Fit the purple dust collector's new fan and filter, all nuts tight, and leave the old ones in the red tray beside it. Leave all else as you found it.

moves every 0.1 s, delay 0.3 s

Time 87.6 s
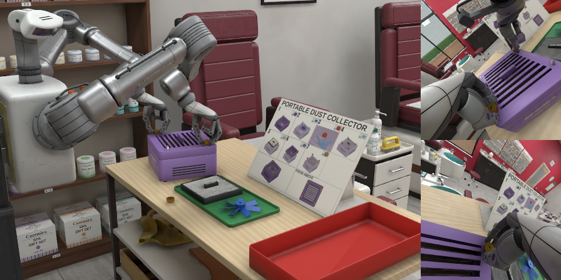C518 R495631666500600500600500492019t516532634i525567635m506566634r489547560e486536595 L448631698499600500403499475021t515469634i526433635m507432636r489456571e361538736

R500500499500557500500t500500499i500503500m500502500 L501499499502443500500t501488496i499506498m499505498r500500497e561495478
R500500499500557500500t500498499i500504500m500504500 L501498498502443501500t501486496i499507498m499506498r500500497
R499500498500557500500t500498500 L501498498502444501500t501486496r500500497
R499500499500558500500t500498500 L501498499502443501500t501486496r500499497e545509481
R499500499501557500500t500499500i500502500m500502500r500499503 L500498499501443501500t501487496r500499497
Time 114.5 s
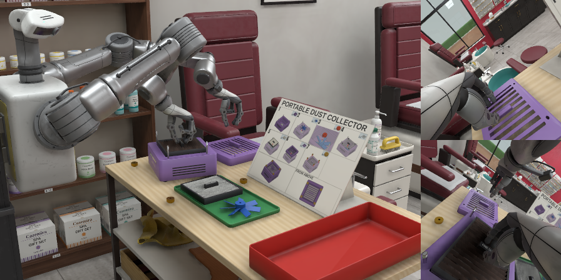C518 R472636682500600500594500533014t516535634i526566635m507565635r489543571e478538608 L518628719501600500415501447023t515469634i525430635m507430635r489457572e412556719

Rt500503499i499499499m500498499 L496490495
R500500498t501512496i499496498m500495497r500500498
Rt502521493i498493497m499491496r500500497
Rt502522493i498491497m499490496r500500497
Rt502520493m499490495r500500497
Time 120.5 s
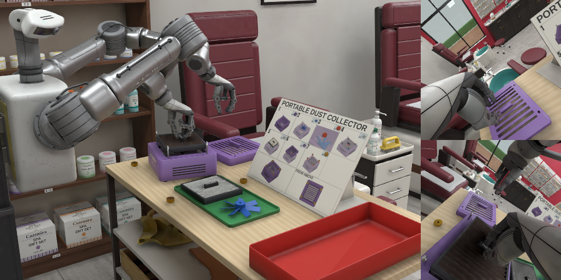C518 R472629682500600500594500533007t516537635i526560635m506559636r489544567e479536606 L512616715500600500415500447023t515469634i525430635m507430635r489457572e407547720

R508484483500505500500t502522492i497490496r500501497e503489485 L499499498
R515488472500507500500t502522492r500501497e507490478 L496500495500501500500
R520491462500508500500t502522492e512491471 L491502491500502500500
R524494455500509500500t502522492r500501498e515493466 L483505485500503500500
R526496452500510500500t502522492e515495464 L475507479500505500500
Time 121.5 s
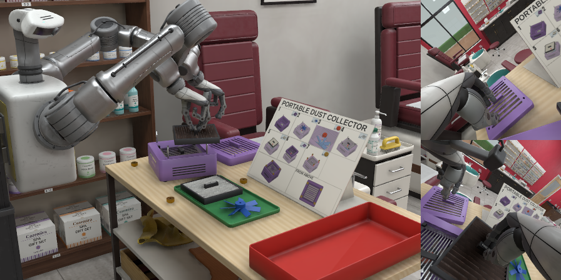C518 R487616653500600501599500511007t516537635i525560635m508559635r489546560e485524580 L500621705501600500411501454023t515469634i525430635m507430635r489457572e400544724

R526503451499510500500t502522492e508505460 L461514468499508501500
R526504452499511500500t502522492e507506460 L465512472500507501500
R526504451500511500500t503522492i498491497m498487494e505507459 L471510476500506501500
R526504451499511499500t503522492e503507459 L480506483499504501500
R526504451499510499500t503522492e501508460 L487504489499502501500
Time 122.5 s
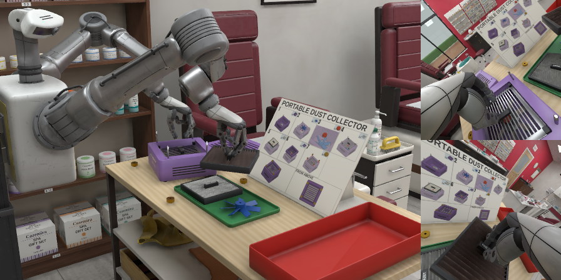C518 R515620601500600501596501473007t516537635i526560636m507559636r489546560e490527533 L471631682500600500404500473023t515469634i525430635m507430635r489457572e389540728

R525504453499511500500t502522492e492511469
R525505453500511500500t502522492m499488493e492515468
R524505453500510499500t502522492e493520468
R525505452499510499500t502522492m499487493
R525505452499511499500t502522492
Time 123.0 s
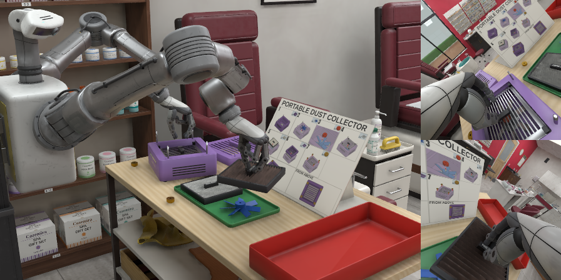C518 R528623575499600500589501455007t516537635i526560636m507559636r489546560e486534512 L472630682500600500404500473023t515469634i525430635m507430635r489457572e389540728

R525504453500511499500t502522492
R524504454500510500500t502522492
R524505453499510500500t502522492
R525506453499511499500t503522492
R525507453500511499500t503522492
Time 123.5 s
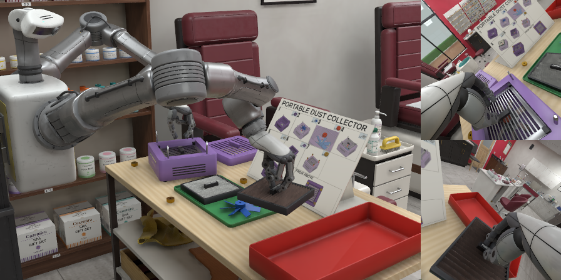C518 R542626549500600501579501438007t516537635i526560636m508559635r489546560e480543496 L472630682500600500404500473023t515469634i525430635m507430635r489457572e390540728

R524509455500510499500t503522492
R522511457499509499500t503522492
R520513462499509499500t503522492
R514514473500507499500t503522492
R508516483500505499500t503522492
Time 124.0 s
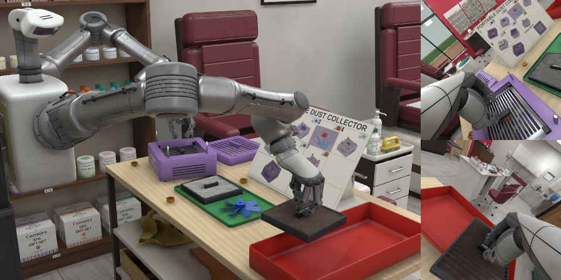C518 R555631524499600501566501424007t516537635i526560636m508559635r489546560e477548489 L472630682500600500404500473023t515469634i525430635m507430635r489457572e390540728

R503521492500503499500t503522492
R500526498t503522492
R499529501t503522492e512510510
R499529501t503522492e512511510
R499523501t503522492e510508509
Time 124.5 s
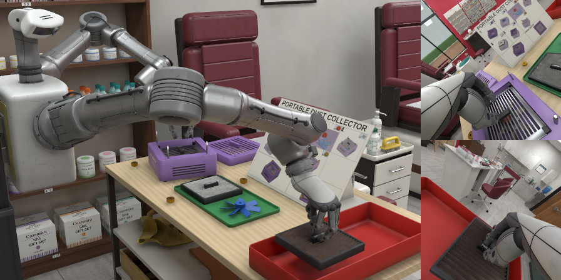C518 R561642512499600501558501418007t516537635i526560636m508559635r489546560e479552491 L472630682500600500404500473023t515469634i525430635m507430635r489457572e389540728

R498514500t502517494i498493497m498490495e508506507
R498505500t501506498i499498499m499496498e505504504
R498501501t500499500i500501500m501500500
Rm501501500
Ri500501500m501501500
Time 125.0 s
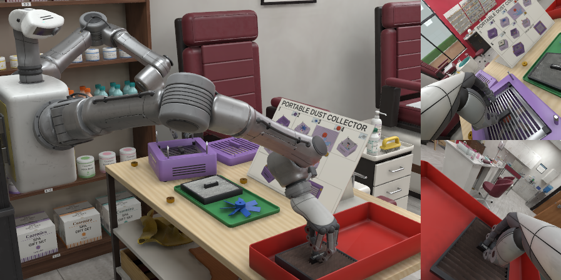C518 R561654513500600500558501418007t516536635i526560636m507559635r489546560e484556494 L472630682500600500404500473023t515469634i525430635m507430635r489457572e389540728

Rt500499500i500501500m500501500
Rt500497500i500503500m500503500
Rt499495500i500509500m500508500r500499503
Rt499495499m499509499r500498506
Ri500508500m499505500r500498508 L498499501
Rm499501500r500498507
Rt500501500r500499505
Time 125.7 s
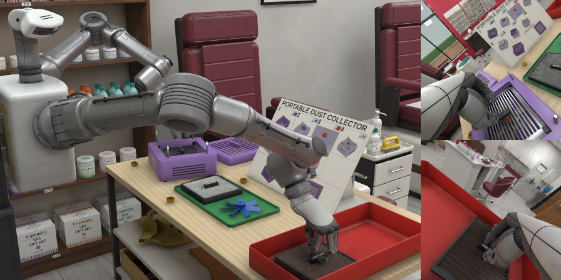C518 R561654513500600501558501418014t516533634i526564636m508563635r489546560e484556494 L472630682500600500404500473023t515469634i525430635m507430635r489457572e390540728

Rt500503501i500502500m500499500
Rt501504501i499500500r500500502
hold
R499496500t501508498i499496499m500496499r500501500 L499501501
R499491499t501516495i500492498m500493497r500500497 L499505501
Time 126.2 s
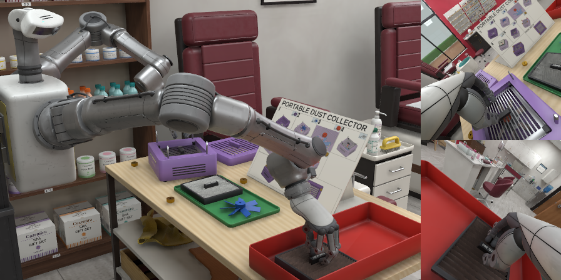C518 R561654513500600501558501418023t515530634i526571635m507568635r489543570e484556494 L471630682500600500404500473023t515469634i525430635m507430635r489457572e389540728

R498484501t501512496i500494499m500495498 L499510500
R496478504499498500500t499500499i500501500m500503500r500500499 L499517500
R492476511499494500500t497486502i501508501m500510502r500500502 L499521501
R487475520500491500500t497483503i501510501m500512502r500500503 L499521501
R482475530500489500500 L499518500t501496500i500502500m500504500
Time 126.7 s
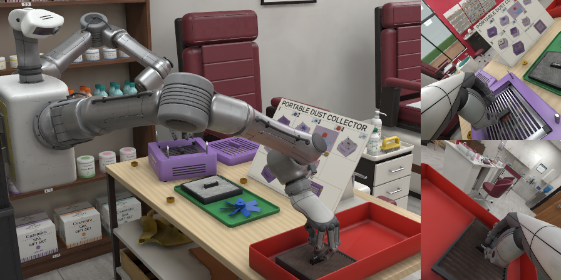C518 R561651513500600501558501418003t518544631i525564634m507562633r489543569e483555493 L472633682500600500404500473023t515469634i525430635m507430635r489457572e390541728

R476477538500488500500t499494501 L499511500t501494500i500504500m500505500
R473479544500487500500 L498506501m500505500
R472482546500486500500 Lt501495500i500504500m500505500
R472484547500485501500e504492509 L499500500t500501500i500504500m500505500
R471485548500485501500 Lt500501500i500504501m500505500
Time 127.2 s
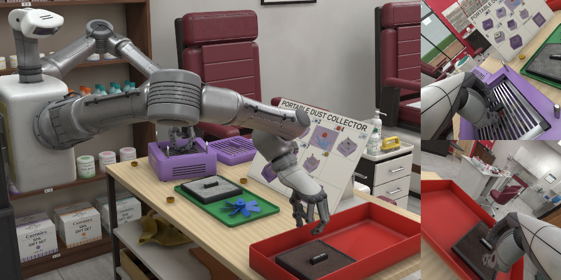C518 R554639525500600500570500429031t515528634i526575635m507575635r489543571e478552489 L472643682499600500404500473017t516466634i525431635m507433636r489457572e394548729

R471486548500486501500 L499500500i500504500m500501499
R471488548501486501500 Li500505500
R470488548501485501500 Li500506500
R470488547500485501500e512489522 Lt501495498i500502499m500502499
R471489548500486500500e514487527 Lt501486496i499505497m500506498r500500498
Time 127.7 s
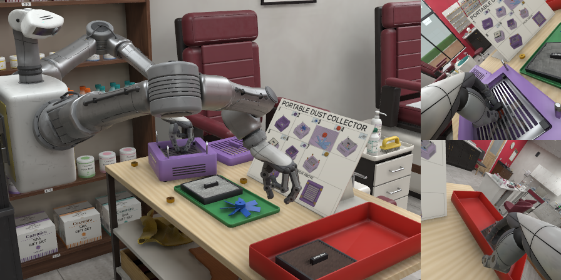C518 R540631550501600499586499450032t515527634i526575635m507575635r489543571e478548492 L472643682500600500404500473011t516465635i525437636m507439636r489457572e394548729

R471490549501486500500e514488529 Lt502478493i498508496m500509497r500500497
R471490549501486501500e514489530 Lt502478492i498510496m499510496r500500497
R471490547500486501500e514489533 Lt502479493i498511496r500500497
R471491547500485500500e513489535 Lt502480493m499510495r500500497
R471491548501485500500e511488537 Lt502480493r500500497
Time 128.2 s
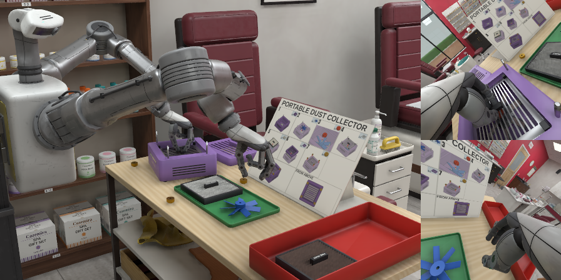C518 R526625576501600500597499475032t515527634i526575635m507575635r489543571e485542503 L472644682500600500404500473007t516463634i526439635m507439635r489457570e394548729

R470491548501486501500 Lt502479492r500500497
R470491548500486501500 Lt502479493r500499497
R471491548500485500500 Lt502479493r500499497
R472491547501485500500 Lt502479493r500499497
R473492544501487500500e503492539 Lt502479492
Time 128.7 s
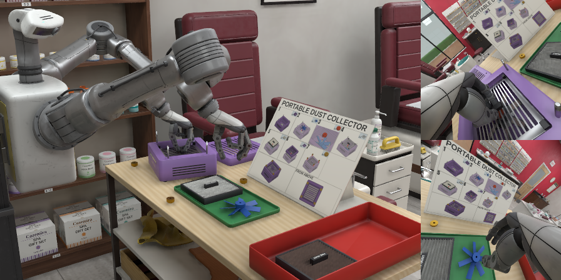C518 R511621602500600500600500501032t515527634i526575635m507575635r489543571e491536521 L472644682500600500404500473007t516462634i526439635m507440635r489456565e394548729

R475493539501488500500e501493537 Lt502479492r500499498
R480495531501491500500 Lt502479492
R487496520501494501500 Lt502479492r500498499
R493497510501496501500 Lt502480492
Lt502480492
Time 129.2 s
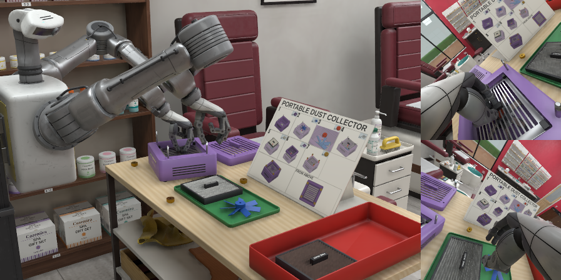C518 R497617626501600500597499526032t515527634i526575635m507575635r489543571e494531543 L472644683500600500404500473007t516462634i526439635m507440635r489455561e394548729

R499499500500500500500 Lt502479493
Lt502479493
Lt502479493
Lt502479492
Lt502479492
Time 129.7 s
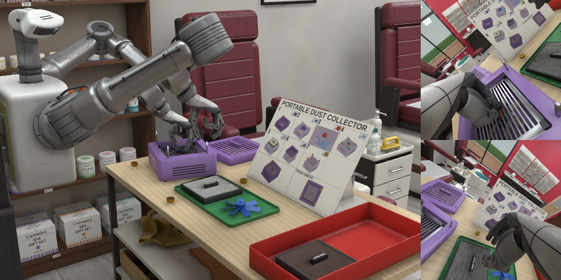C518 R494616632500600500595500532032t515527634i526575635m507575635r489543571e494531548 L472644682500600500404500473007t516462634i526439635m507440635r489453560e394548729

Lt502479492
R499499500 Lt502480492
Lt502480492
Lt502480493
Lt502479493
L499498499t502479493
L499494499t502479493
L499487499t502479492
L499478500t502479492
L499470500t502479492
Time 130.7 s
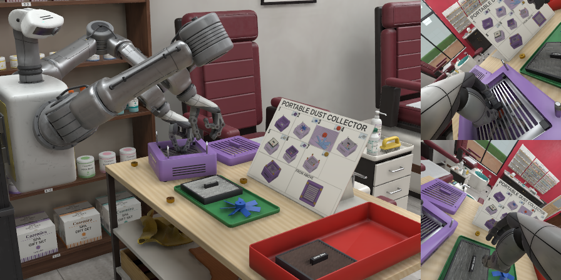C518 R494616632500600500595500532032t515527634i526575635m507575635r489543571e494531548 L472643682500600500404500473007t516462634i526439635m507440635r489453560e394548729

L499466499t502480493e489481497
L499466500t502480493m499510495e489482497
L500471502500499500500t502480493e491487498
R499500500 L502478505500497500500t502480493e494491498
R497502504 L505483514500494500500t502480493
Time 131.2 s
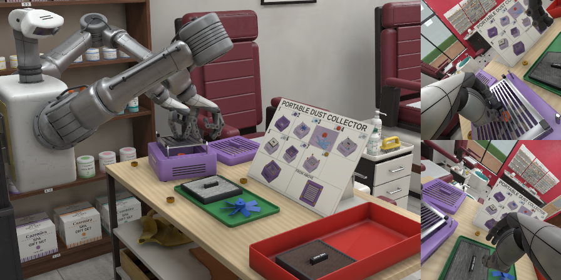C518 R494616632500600500595500532032t515527634i526575635m507575635r489543571e494531548 L472630682500600500404500473007t516462634i526439635m507440635r489453560e390541728

R494504510 L509484524500492500500t502480493
R489507521 L513486536500489500500t502480493
R484511530 L516488544500486500500t501480493
R481515539 L517491548500485500500t501480493
R479518544e495509557 L518492548500485499500t501480493
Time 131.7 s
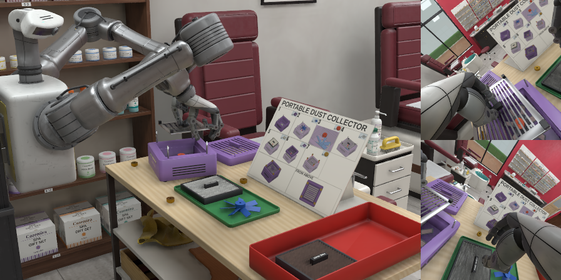C518 R493617635500600500595500532032t515527634i526575635m507575635r489543571e494531551 L475619690500600500407500464007t516462634i526439635m506440635r489453560e385536728

R477519546 L518493548501485499500t501480493
R476518545 L518493548501485500500t501480493
R477518545 L519494547501485500500t501480493e515507496
R478518544 L519495546501485499500t501480493
R480516540 L517495540501487499500t501480493
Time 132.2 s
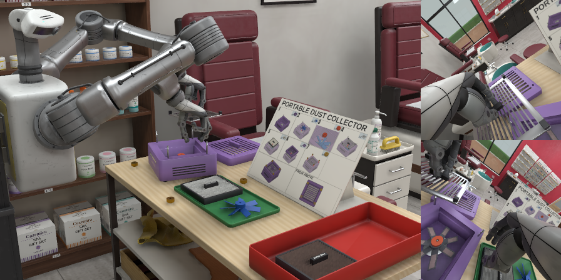C518 R483626658500600499595501531032t515527634i526575635m507575635r489543571e493535578 L485615716500600499420499440007t516462634i526439635m506440635r489453560e386538729

R483513534 L513496533501489499500t501480493
R488509523 L509497523501492499500t501480493
R493504513 L506497512502495499500t501480493
R497501505 L503497504t501480493
L500498500501500500500t501480493
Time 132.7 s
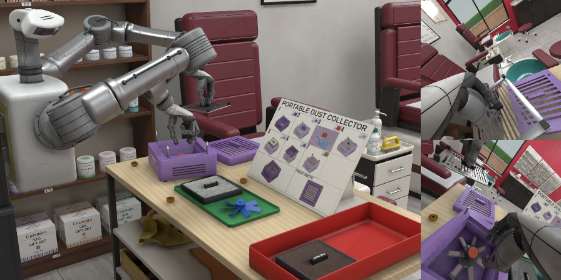C518 R473635680500600499595501531032t515527634i526575635m507575635r489543571e485544602 L495614738500600499437499423007t516462634i526439635m506440635r489453560e392543728

L499499498t501480493
Lt501480493
Lt501480493
Lt501480493
L500498497t501480493
R500498497 L501498497t501480493
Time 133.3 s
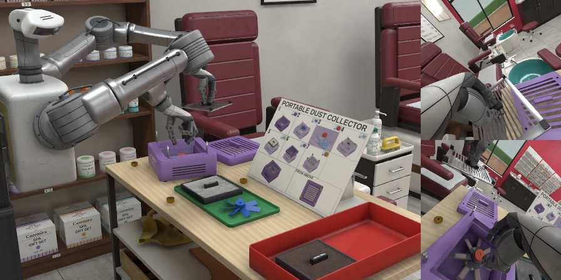C518 R471636682500600500595500532032t515527634i526575635m507575635r489543571e484546606 L496614741500600500439500421007t516462634i526439635m506440635r489453560e394544727

L501498497t501480493
R500499498 Lt501480493
L499498498t501480493
Lt501480493
R499501499 Lt501480493
R499506499 Lt501480493
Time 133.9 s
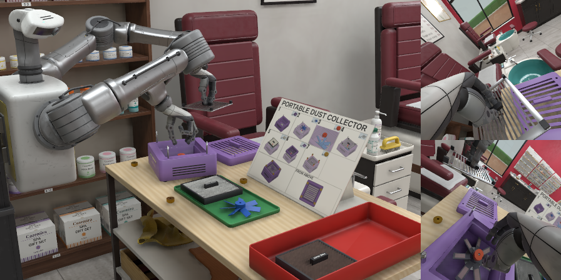C518 R472636682500600500595500532032t515527634i526575635m507575635r489543571e484546606 L496613740500600500439500421007t516462634i526439635m506440635r489453560e395544727

R499514499 Lt501480493
R499522499 Lt501480493
R499526499 Lt500480493
R499521499 Lt500480493
R499513498 Lt500480493
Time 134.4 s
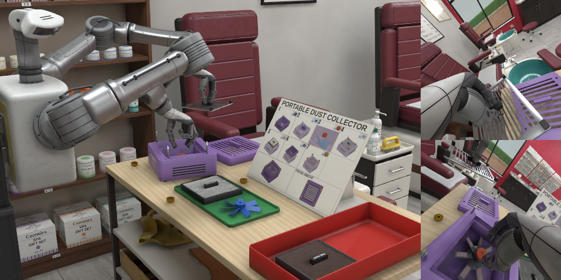C518 R471641682500600500595500532032t515527634i526575635m507575635r489543571e484548607 L496613740500600500439500421007t516462634i526439635m506440635r489453560e394544727

Lt500480493
Lt500480493
Lt500480493
R500499499 Lt500480493
R500499499500503500500 Lt500480493
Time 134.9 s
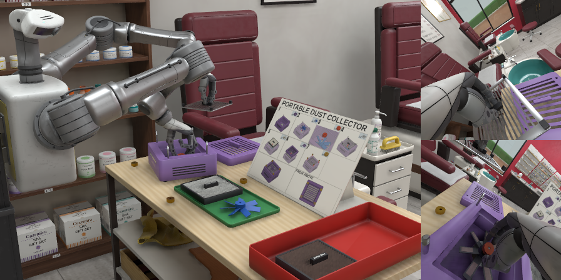C518 R471649682500600500595500532032t515527634i526575635m507575635r489543571e484554609 L496613740500600500439500421007t516462634i526439635m506440635r489453560e394543727

R500499498500510500500 Lt500480493
R500499499501522500500 Lt500480493m500511495
R500499499501538500500 Lt500480493
R499499499500551500500 Lt500480493
R499500499499556500500 Lt500480493
R499500499499557500500 Lt500480493
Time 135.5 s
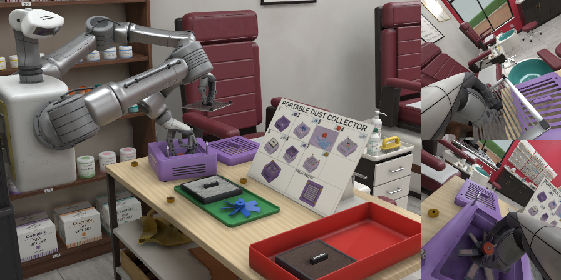C518 R471649682500600500599500516032t515527634i526575635m507575635r489543571e482555612 L496613740500600500439500421007t516462634i526439635m506440635r489453560e394544727

R500500498500557500500 Lt500480493
R500500497500557500500e484525518 Lt500480493
R500500498500556500500e485521515 Lt500480493
R499499499500556500500e490522510 Lt500480493
R500499498500556500500 Lt500480493m499511494
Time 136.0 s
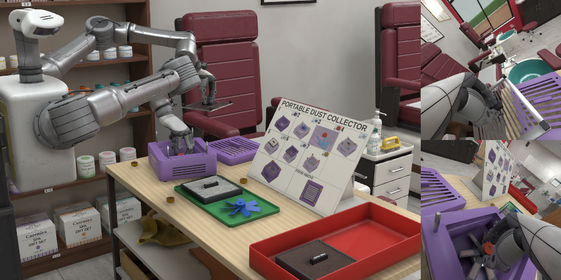C518 R471649682500600501567501426032t515527634i526575635m507575635r489543572e474568625 L496613740500600500439500421007t516463634i526439635m507440635r489453560e395543727

R501499498500557500500 Lt500480493
R501500498501557501500 Lt500480493
R500500498501556501500 Lt500480493
R500500497501556501500 Lt500480493
R500499497501557501500t500503500i500498500m500497500 Lt500480493
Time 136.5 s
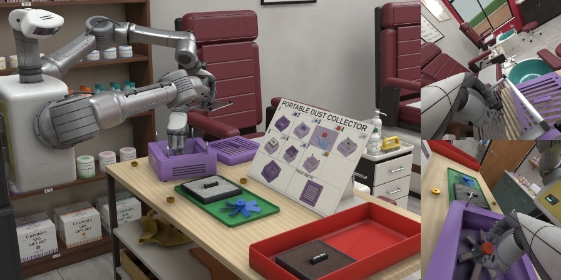C518 R471648683501600500469500405032t515527634i526575635m507575635r489543572e472579627 L496613740500600500439500421007t516463634i526440635m508440635r489453560e394543727

R500499497501557501500t501505500i500495500m500495500 Lt500480493
R500499498501554501500i500492500e535501453 Lt501480493
R500498498502547501500t501504500i500496500m500495500 Lt501480493e504502499
R500498498502532501500t500498500i500496500m500495500 Lt501480493
R500498498502508501500t500503499i499499499m500499499r500500499 Lt501480493
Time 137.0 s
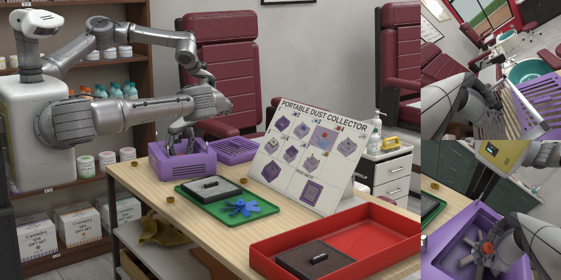C518 R471649682502600499402501479028t515529634i526573635m507572635r489543572e489585609 L496613740500600500439500421007t516463634i526440635m508440635r489453560e394543727

R500500499501484501500t501509498i499496499m500497498r500500497 Lt501480492
R500500499500462501500t501510498 Lt501480493
R499499499500449500500t500508498i499495499m500496499r500500497 Lt501480493
R499499499500444499500t500508498i499494498m500495498r500500497 Lt501480493
R499499499500443499500t500510497i499493498r500500497 Lt501479493
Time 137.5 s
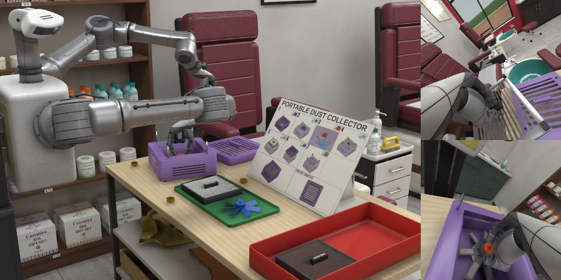C518 R471649682501600500401501514021t515532634i526569635m507569635r489543570e496583599 L496613740500600500439500421007t516463634i526440635m508440635r489453560e394543727

R499499498500443499500t500510497m500494498r500500497 Lt501479493
R499499498499443498500t500510497r500501497 Lt501479493
R499499498499443498500t500510497r500501497 Lt501479492
R500499498500442498500t500511497r500501497 Lt501479492
R500499498500442498500t500510497 Lt501479492
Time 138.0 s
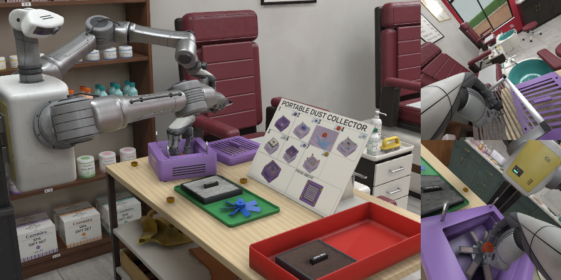C518 R471649682499600501434500425020t516533634i526569635m507568635r489543566e478583622 L496613740500600500439500421007t516463634i526440635m508440635r489453560e394543727

R500499498500443498500t500511497r500501498 Lt501480493
R500499499499444499500t500511497 Lt501480493
R500499499499443499500t500511497m500496498r500501499 Lt501480493
R501499499500443499500t500511497r499501499 Lt501480493
R501499499500444500500t500511497 Lt501480493
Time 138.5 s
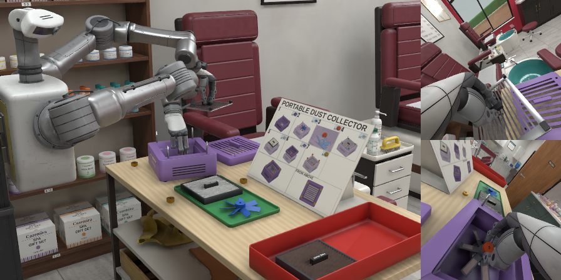C518 R471649682500600501533501405020t516532633i526569635m507568635r489545562e471569628 L496613740500600500439500421007t516463634i526440635m508440635r489453560e395543727

R500499499500444500500t500511497 Lt501480493
R500498499500447500500t500511497e515475476 Lt501480493
R500499499500455500500t500512497 Lt501480493
R500498499501469500500t500507498i499497499m500498499 Lt502480493
R500498499501493500500t500501500i500499500m500499500 Lt502480493
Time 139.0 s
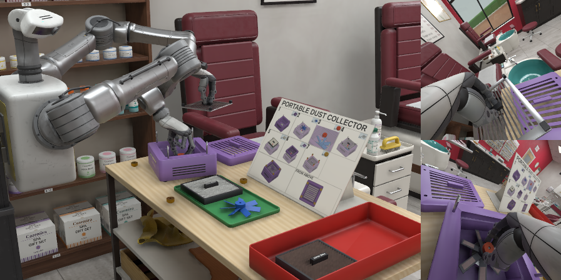C518 R471649682500600500598500482020t516532634i526568635m507568634r488546560e475553620 L496613740500600500439500421007t516463634i526440635m508440635r489453560e395543727

R500499499501517500500t500499500i500501500m500501500 Lt502480493
R500499500500539500500 Lt502480493
R500499499500552500500i500502500m500502500 Lt502480493m498511494
R499499499500557500500t500501500 Lt502480493
R499500498500558500500t500499499i500503500m500503500 Lt502480493
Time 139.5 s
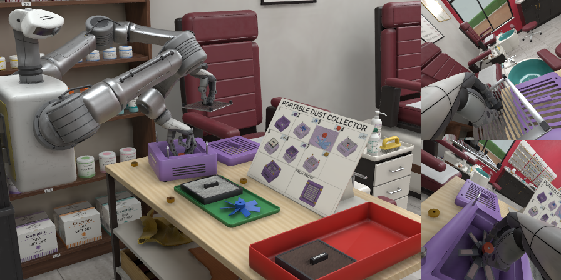C518 R471649682500600500599499517022t515530634i526569635m507568635r488546560e478548614 L496613740500600500439500421007t516463634i526440635m508440635r489453560e394543727

R499500498500558501500 Lt502479493
R499499498500558501500 Lt502479493
R499499498500558500500t500499500i500501500m500501500r500499502 Lt502479493
R499500498500557500500t500499501i500502500m500502500r500499505 Lt502479492
R499500498500557500500m500502501r501497507 Lt502479492
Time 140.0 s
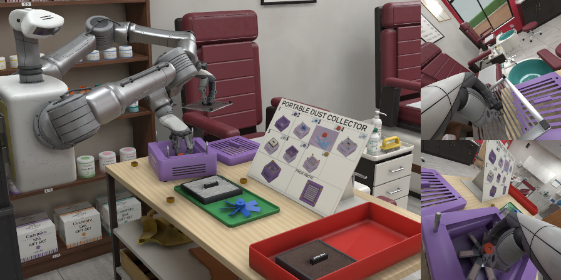C518 R471649682500600501568500426027t515529633i526572635m507572634r488546560e471562626 L496613740500600500439500421007t516463634i526440635m506440634r489453560e395543727

R499500497500558501500r501498507 Lt502479492
R499500497500558501500r501499506 Lt502479493
R500499497501557501500r500500504 Lt502480493
R500499497501557501500 Lt502479493
R500499497500558501500t500502500i500499500m500497500e536510463 Lt502479493
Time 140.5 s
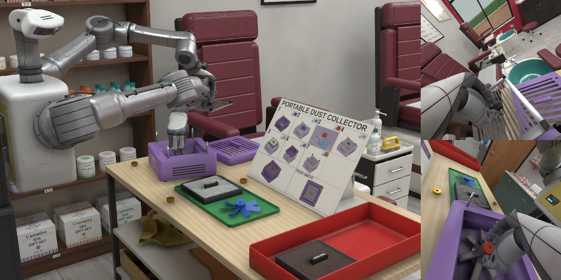C518 R471649683501600500470501405031t515527634i526574635m507574635r489543567e472579627 L496613740500600500439500421007t516463634i526440635m506440634r489453560e395543727

R500499498500558502500t501505500i500496500m500495500 Lt502479493
R499498498501555502500m500495500 Lt502479492
R499497498501548502500t501504500i500496500m500495500 Lt501479492
R499497498501533502500t500501500i500496500m500496500 Lt501479492
R499498498501509502500t500499500i500496500m500499499 Lt501479493
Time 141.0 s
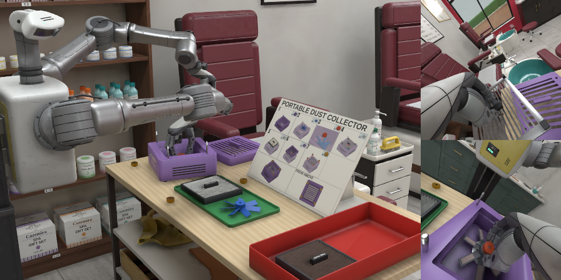C518 R471649682502600499402502478027t515529634i526573635m507572635r489543571e489584609 L496613740500600500439500421007t516463634i526440635m506440634r489453560e394544726

R500499498501485501500t500502499i499500500m500497499 Lt501479493
R500499499500463501500t501508498i499499499m500495498r500500499 Lt501479493
R499499499500449500500t501513497i499496499m499492498r500500497 Lt501479492
R498499499500444500500t501514497i499493498m499491497 Lt501479492
R499499498499443499500t501512497i499492498r500500497 Lt501479492
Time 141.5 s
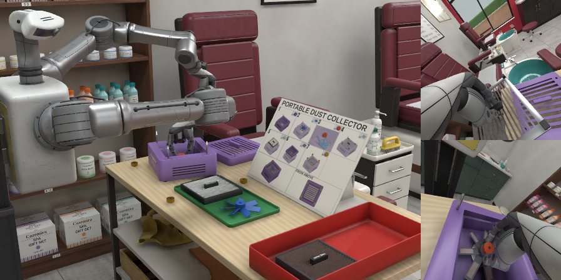C518 R471649682501600500401501514023t515530634i526569635m507569636r489543571e496584599 L496613740500600500439500421007t516463634i526440635m506440634r489453560e394544727

R499499498499443498500t500512497r500500497 Lt501479493
R499498498499443498500t500512497r500500497 Lt501479493
R499498498499443498500t500512497r500500497 Lt501479493
R500499498499444498500t500513496r500501497e479477516 Lt501479492
R500499498499443498500t500513496r500501497 Lt501479492
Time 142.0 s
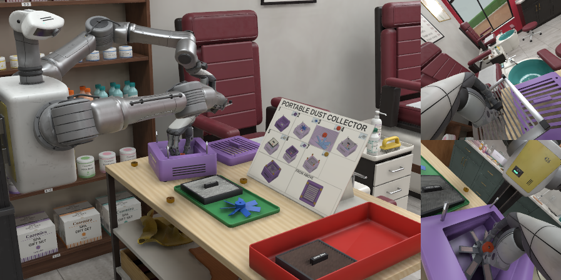C518 R471649683499600502434501425019t516533634i525569635m506568636r489543567e478583622 L496613740500600500439500421007t516463634i526440635m506440634r489453560e394544727

R500498498500443498500t500513496r500501497 Lt501479492
R501498498500444499500t500513496r500501498 Lt501479493
R501499499499444499500t500513496i499494498 Lt501479493
R501498499499444499500t500513496r500502499 Lt501479493
R500498499500444500500t500514496m501494497 Lt501479492
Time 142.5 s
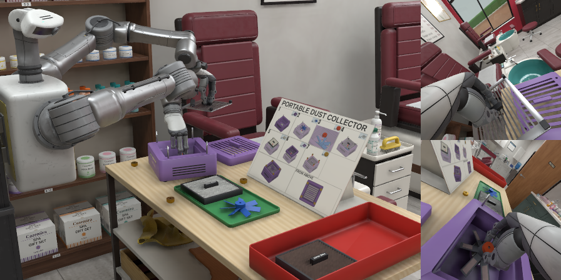C518 R471649682500600501533501406019t516532634i525569635m506567636r489544562e470569628 L496613740500600500439500421007t516463634i526440635m506440634r489453560e395543726

R501499499500444500500t499514496 Lt501479492
R501498499500447500500t499514497 Lt501479492
R500498499501454500500t499514497i500495499e516483477 Lt501479493
R500498499501466500500t499514496 Lt501479493
R500498499501483500500t499514496 Lt501479493
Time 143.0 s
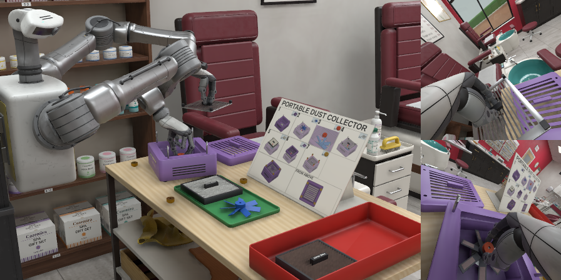C518 R471649682500600500598500482020t515531634i525568635m507567635r489547560e475553620 L496613740500600500439500421007t516463634i526440635m506440634r489453560e395543726

Rt499514496 Lt501479492
Rt499514496 Lt501479492
Rt499514496 Lt501479492
R500499499500500500500t499514496 Lt501479493
Rt499514496 Lt501479493
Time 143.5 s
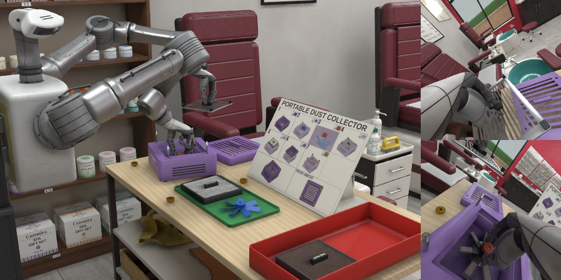C518 R471649682501600500594499533020t515532634i526568635m507567635r489547560e480547611 L496613740500600500439500421007t516463634i526440635m506440634r489453560e395543727

Rt499514496 Lt501479493
Rt499514496 Lt501479492
R500499499501503500500t499510498i499497499m500496499 Lt501479492
R500499499501510500500t500503500i500499500m500499500 Lt501479492
R500498500500520501500t500499500i500501500m500501500 Lt500479493
